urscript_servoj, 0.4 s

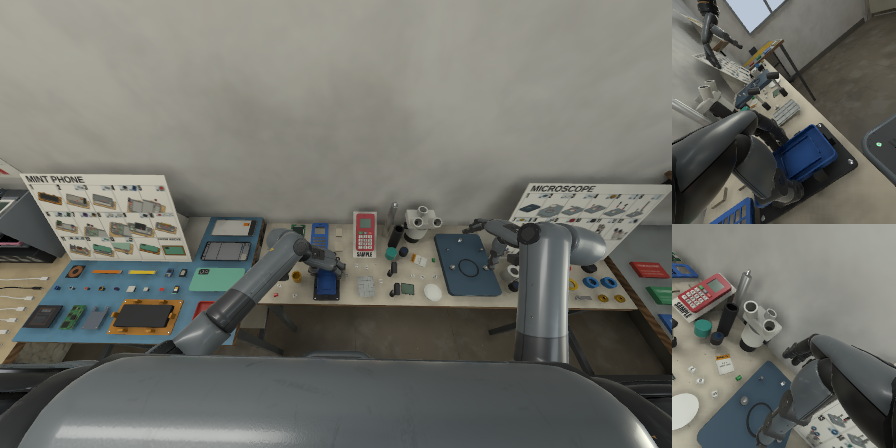R joints -12 16 20 120 36 -79 -22, 439 -412 182, 0 1 -100, 98 20 0, 96, tips 17 -13 122, 29 106 123, 6 107 125, -18 107 121. L joints 4 20 -34 99 54 -68 -60, 409 37 33, -1 -6 -100, 0 100 -6, 58, tips 17 -9 124, 27 -83 125, 6 -83 125, -14 -43 57. Torso joints 774. Base. Camera 121 1 757, 56 1 -83, 2 -100 0
servoj([-0.2162, 0.2862, 0.3406, 2.0992, 0.6267, -1.3709, -0.3809]) # right
rq_move(0) # right
set_thumb([0.017, -0.013, 0.122]) # right
set_index([0.029, 0.106, 0.123]) # right
set_middle([0.006, 0.107, 0.125]) # right
set_ring([-0.018, 0.107, 0.121]) # right
servoj([0.0712, 0.3555, -0.5999, 1.7218, 0.9395, -1.1815, -1.0551]) # left
rq_move(102) # left
set_thumb([0.017, -0.009, 0.124]) # left
set_index([0.027, -0.083, 0.125]) # left
set_middle([0.006, -0.083, 0.125]) # left
set_ring([-0.014, -0.043, 0.057]) # left
set_torso([0.774])
set_base([0.000, 0.000, 0.0000])

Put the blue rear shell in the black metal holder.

servoj([0.0698, 0.3558, -0.5996, 1.7221, 0.9408, -1.1807, -1.0565]) # left
rq_move(86) # left
set_thumb([0.017, -0.007, 0.124]) # left
set_index([0.027, -0.087, 0.125]) # left
set_middle([0.006, -0.086, 0.125]) # left
set_ring([-0.013, -0.043, 0.057]) # left
